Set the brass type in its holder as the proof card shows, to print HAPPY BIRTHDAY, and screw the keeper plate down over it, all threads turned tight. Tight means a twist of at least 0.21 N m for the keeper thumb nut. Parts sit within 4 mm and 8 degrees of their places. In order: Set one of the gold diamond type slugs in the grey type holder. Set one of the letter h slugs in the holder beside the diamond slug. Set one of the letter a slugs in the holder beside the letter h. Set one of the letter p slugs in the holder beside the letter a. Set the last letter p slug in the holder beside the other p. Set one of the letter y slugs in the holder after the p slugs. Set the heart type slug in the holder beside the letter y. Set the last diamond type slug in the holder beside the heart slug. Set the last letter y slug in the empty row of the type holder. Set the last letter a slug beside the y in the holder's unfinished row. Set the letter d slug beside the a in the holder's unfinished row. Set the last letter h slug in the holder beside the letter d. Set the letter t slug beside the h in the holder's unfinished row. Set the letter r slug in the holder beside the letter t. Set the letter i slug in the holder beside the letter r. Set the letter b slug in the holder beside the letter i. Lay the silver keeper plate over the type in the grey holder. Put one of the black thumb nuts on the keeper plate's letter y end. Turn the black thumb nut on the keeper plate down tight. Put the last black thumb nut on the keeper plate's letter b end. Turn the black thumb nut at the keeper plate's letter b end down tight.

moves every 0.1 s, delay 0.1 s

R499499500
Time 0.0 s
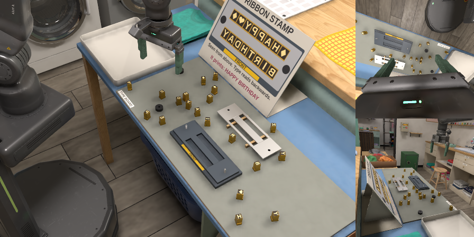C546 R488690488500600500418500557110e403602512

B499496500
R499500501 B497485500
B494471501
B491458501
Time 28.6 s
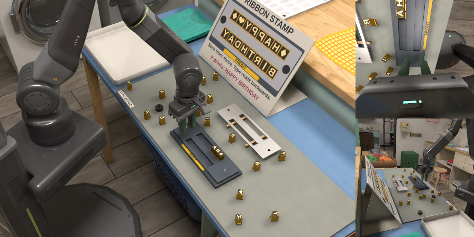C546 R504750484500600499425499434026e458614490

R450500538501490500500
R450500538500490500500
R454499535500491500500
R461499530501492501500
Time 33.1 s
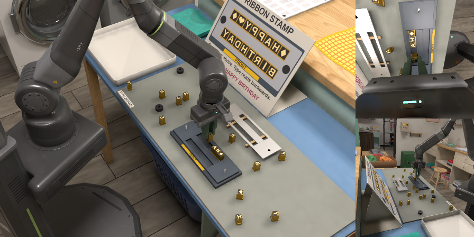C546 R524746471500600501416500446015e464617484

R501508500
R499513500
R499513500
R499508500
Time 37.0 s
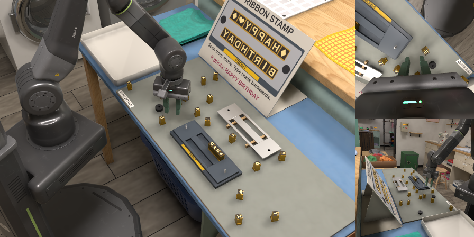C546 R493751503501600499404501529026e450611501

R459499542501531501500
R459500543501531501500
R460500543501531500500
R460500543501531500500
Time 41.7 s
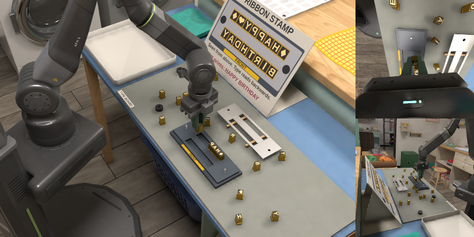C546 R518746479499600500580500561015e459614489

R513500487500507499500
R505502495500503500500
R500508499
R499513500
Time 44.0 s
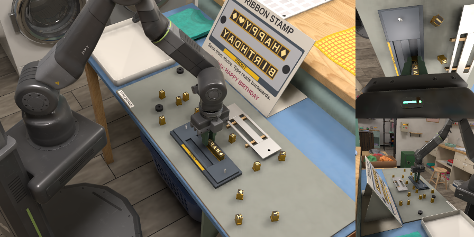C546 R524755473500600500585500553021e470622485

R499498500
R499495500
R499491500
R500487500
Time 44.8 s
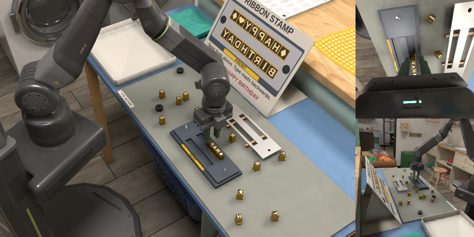C546 R527751472500600500587500550026e469621485

R556500490500518500500
R561500489500519500500
R562499489500519499500
R562499488500520499500
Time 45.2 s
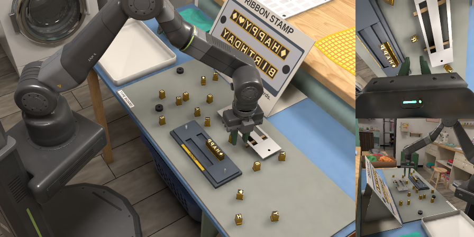C546 R550751468499600500596501526026e481632483

R557499489500519499500
R549500491500515499500
R534499494499511499500
R519500497499506499500
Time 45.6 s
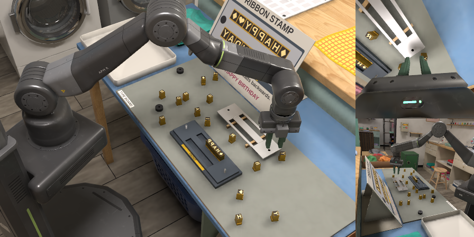C546 R575751464499600500600501500026e494650480

R508501499500502499500
R502505499
R499506499
R499504500
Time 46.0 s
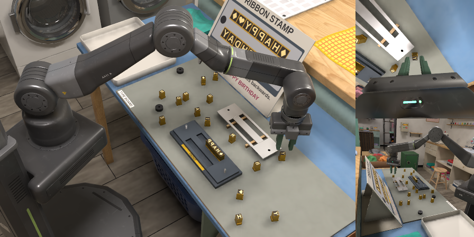C546 R581752463500600500600500494026e497657480

R499502500
hold
hold
hold
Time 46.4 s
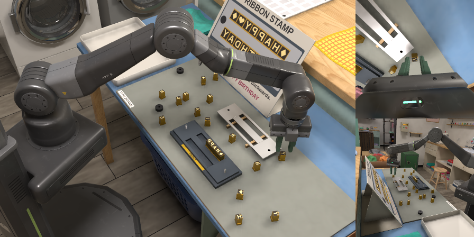C546 R581754463500600500600500494026e497657480

R498504500500501500500
R498509500
R499511500
R499510500500500500474
R499507500
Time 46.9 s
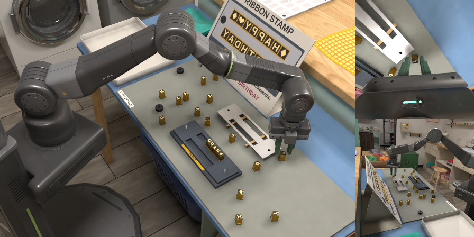C546 R581757463500600500600500493026e498659480

hold
hold
hold
hold
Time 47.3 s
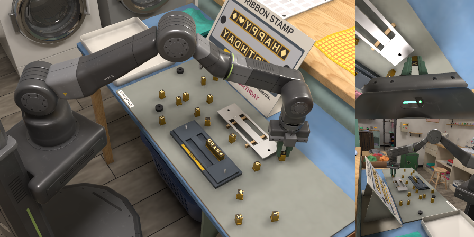C546 R581759463500600500600500493015e499660480

hold
R499493500
R498486500
R497474500
R493467501500498500500
R482473504500495500500
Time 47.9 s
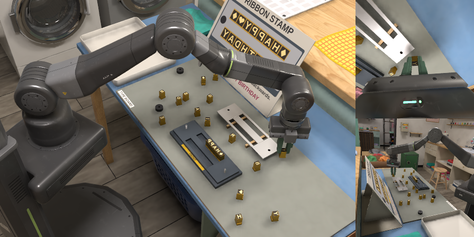C546 R581754463500600500600500493015e497657480

R471485507500492500500
R459493510500488500500
R450497512500485500500
R446498513500484500500
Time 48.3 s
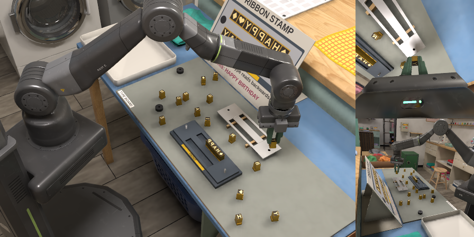C546 R569746465500600500600500505015e489643481

R445498513500484501500
R445499513500484501500
R445499513500484500500
R446499513500484500500
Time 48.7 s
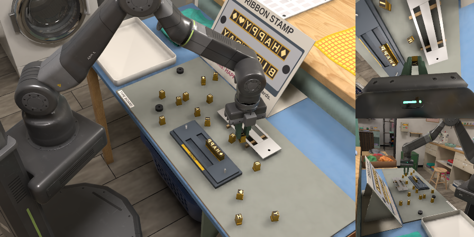C546 R546746471500600500596500529015e476627484

R449499513500485501500
R459499510500488501500
R471499507501492501500
R484500504501496501500
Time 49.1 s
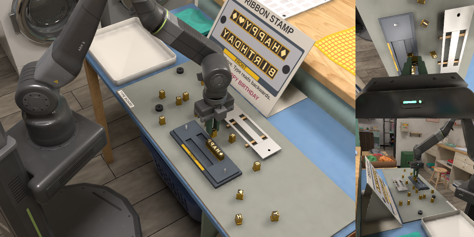C546 R525746476500600500587500549015e464618487

R493502502500498500500
R497508501
R498513500
R499512500
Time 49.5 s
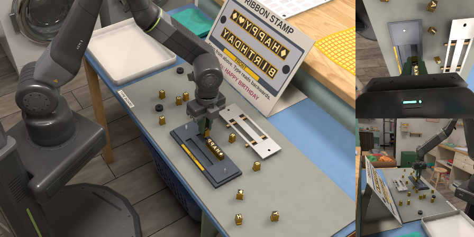C546 R521748477500600500585500553015e463617487

R499508500
R499504500
hold
hold
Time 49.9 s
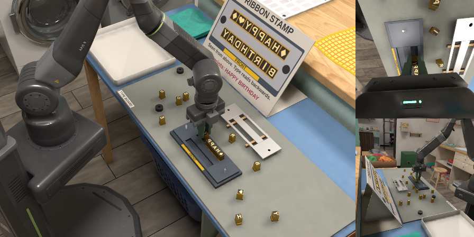C546 R521752477500600500585500553015e466619488

hold
R500501499
R500503498
R500505498
R500506499
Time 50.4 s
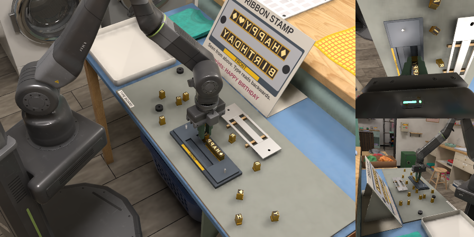C546 R521753477500600500585500553015e467620488

R500505499
R500504499
hold
R499501500
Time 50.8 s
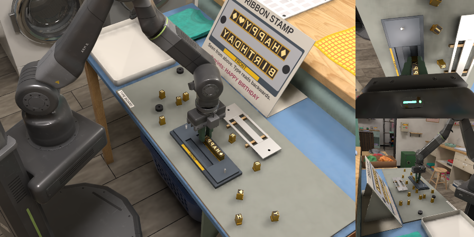C546 R521755476500600500585500553015e469621487

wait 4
R499500500500500500511
hold
hold
hold
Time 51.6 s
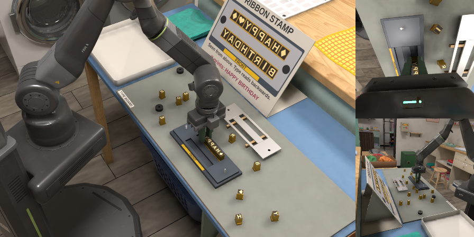C546 R521756476500600500585500553016e469621487

hold
hold
R499497500
R499494500
R499491499
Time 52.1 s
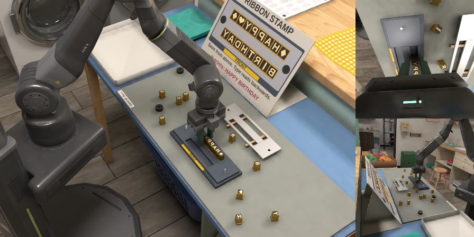C546 R521756476500600500585500553026e469621487

R500487499
R502488494500503500500
R506492485500507500500
R512497473500512500500
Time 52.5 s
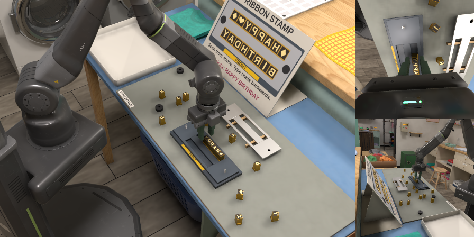C546 R522751475500600500586500552026e466619486

R518499460500518500500
R522499451500523500500
R524499447500525500500
R524499446499525499500
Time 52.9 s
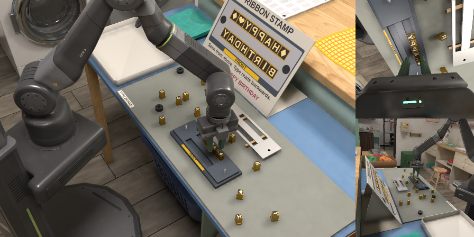C546 R530751459500600500596500528026e471623478

R524500446499525499500
R522500451500523500500
R519499458500519500500
R513499470499513500500
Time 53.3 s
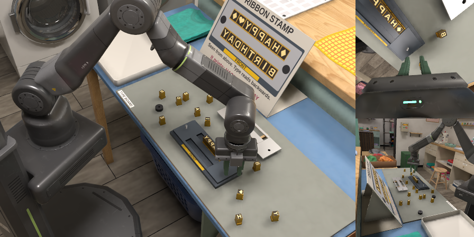C546 R540751436500600501600500492026e477630465

R507500483499507499500
R503502493499503499500
R501505498
R500507501500500500500
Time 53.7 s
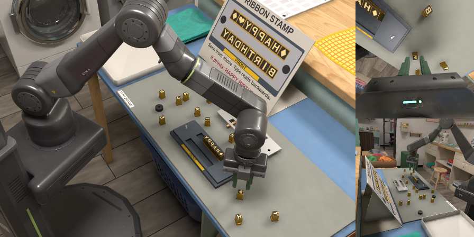C546 R545751427500600500598500478026e480634461

R499505501
R499502501
hold
hold
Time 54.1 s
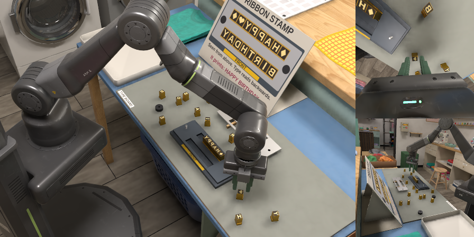C546 R545753427500600500598500478026e481635460

R499500500
hold
hold
R499504501
R499509501
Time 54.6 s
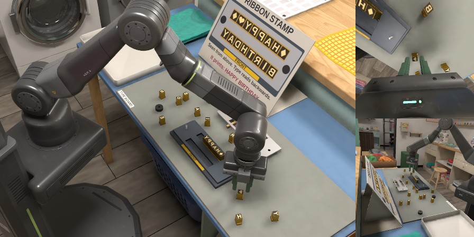C546 R545754427500600500598500478026e481636460

R499512500
R500511500500500500474
R499507500
hold
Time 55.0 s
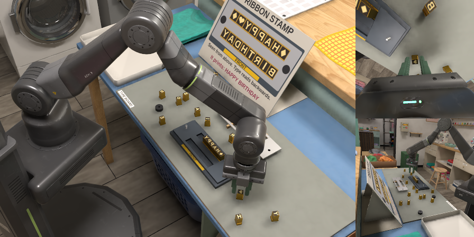C546 R545758427500600500598500478026e483638460

hold
hold
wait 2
R500494501
R499486501
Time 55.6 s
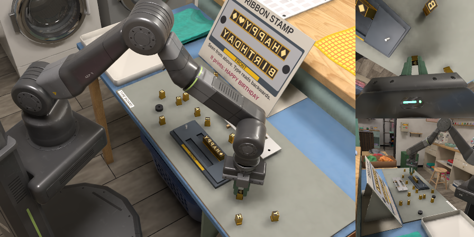C546 R545759427500600500598500478015e483638460

R498474503
R496467506500498500500
R491473518500492500500
R485485531500487500500
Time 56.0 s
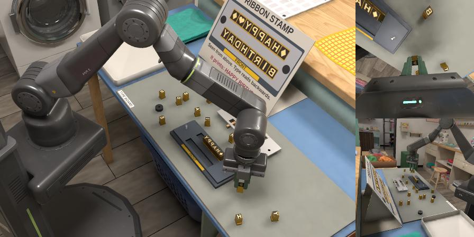C546 R544750429500600500598500480015e479633461

R478494545500482500500
R474497554500477500500
R471499559500475500500
R471499559500475500500
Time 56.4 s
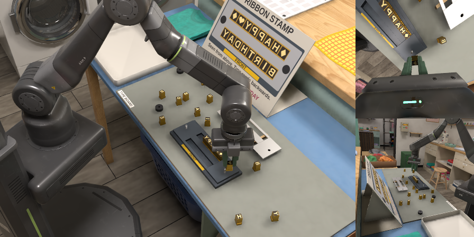C546 R535746446500600500600500506015e472624471

R471499558500476500500
R473499554501477501500
R478500544501481501500
R484500531501487500500
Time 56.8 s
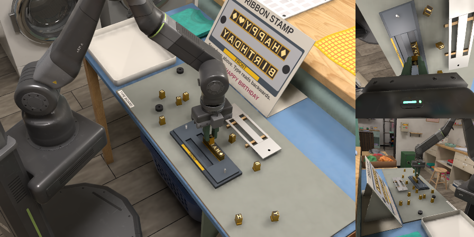C546 R523746471500600499591500541015e464617484

R491500517500493500500
R496501507500497500500
R499508502
R499513500
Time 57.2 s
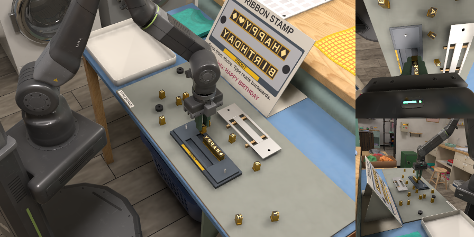C546 R519746480500600500585500553015e461616489

R499512500
R499508500
R499504500
hold
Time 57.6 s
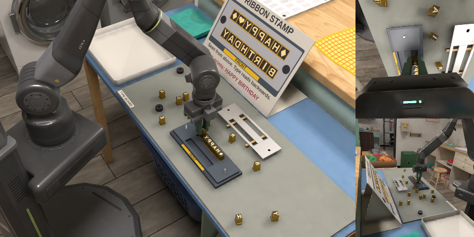C546 R519751480500600500585500553015e465618489

hold
hold
R499501499
R500503498
R500506498
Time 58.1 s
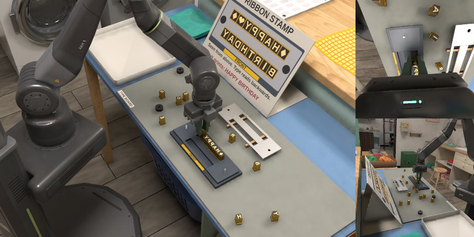C546 R519752480500600500585500553015e465618489

R500506499
R500505500
R500503499
R499502499
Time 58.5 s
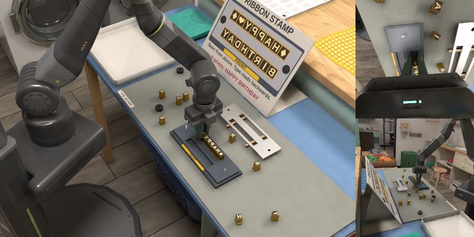C546 R519755479500600500585500553015e467620489

hold
R499500500
hold
hold
R499499500500500500511
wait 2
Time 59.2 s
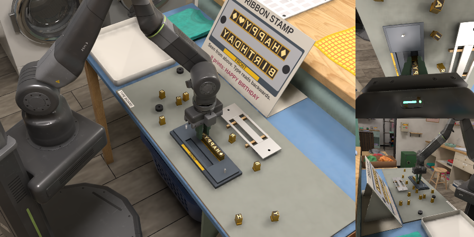C546 R519756479500600500585500553015e468621489

hold
hold
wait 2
R499497500
R499493500
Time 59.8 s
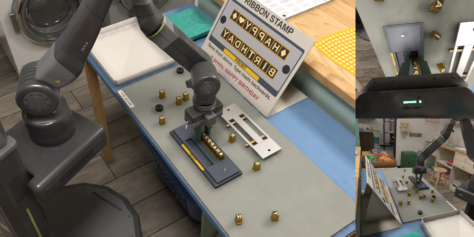C546 R519756479500600500585500553026e468620489

R499489501
R499487503500499500500
R500490512500494500500
R500495524500489500500
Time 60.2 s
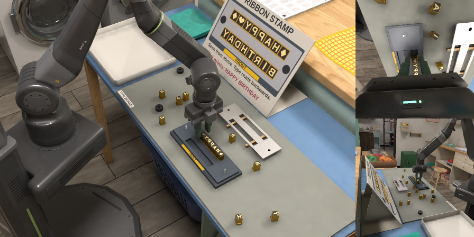C546 R519752480500600500585500553026e465618489

R501498540500483500500
R502499553500477500500
R502499561500473500500
R502500564501472500500
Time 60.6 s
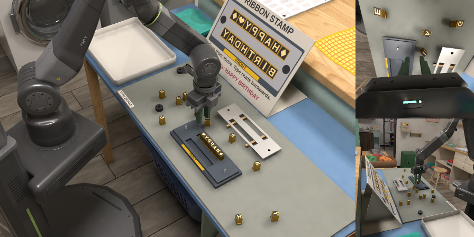C546 R520750496500600500569500573026e463618498

R502500564501471500500
R502499564501471500500
R501499564501472500500
R501499562500473500500
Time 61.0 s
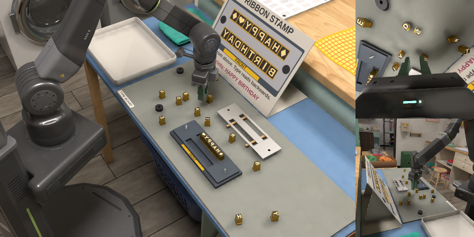C546 R521751524500600500532500595026e462621512

R501499554500476500500
R501499543501481500500
R500500526501488500500
R499501513501494500500
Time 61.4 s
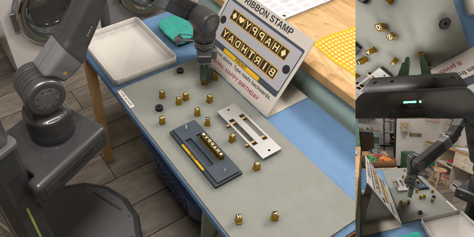C546 R522751547500600499497501600026e461626524

R499503505
R500506501
R500506499
R499504499
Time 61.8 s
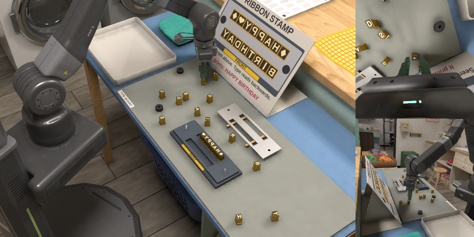C546 R522752551500600500491500600026e461628526

hold
hold
hold
R499504500
R499509499
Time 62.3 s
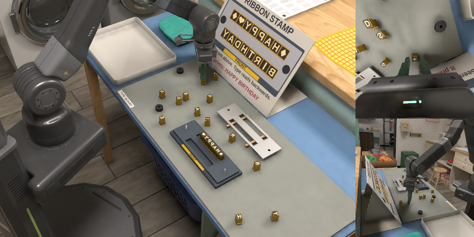C546 R522754551500600500491500600026e462628526

R499512499
R499511499500500499474
R499507500
R499502500
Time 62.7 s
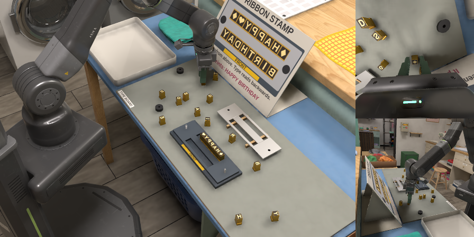C546 R522758550500600500491500600026e464631528

hold
hold
hold
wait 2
R499494500
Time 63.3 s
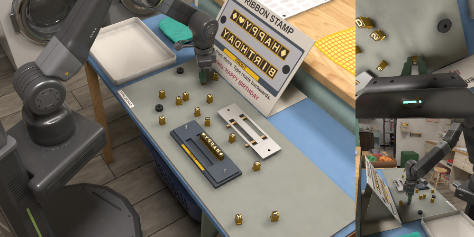C546 R522759551500600500491500600015e464631528

R499486499
R499474497500501500500
R498467493500503500500
R497473482500508500500
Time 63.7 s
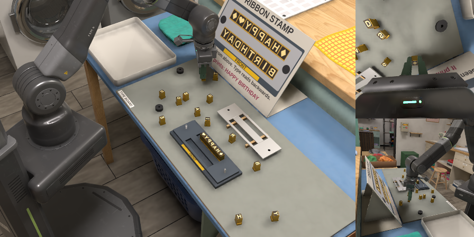C546 R522751550500600500493500600015e462628526

R496485469500514500500
R496494455500521500500
R495497445500526500500
R494499441500528500500
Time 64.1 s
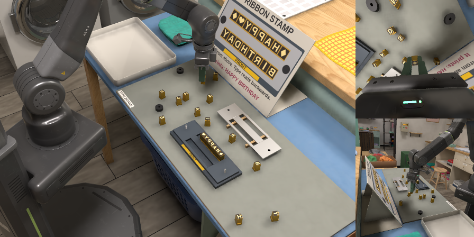C546 R521746534500600500517499598015e459621517

R493499440499528500500
R494499439499528500500
R494499439500529500500
R494499441500528500500
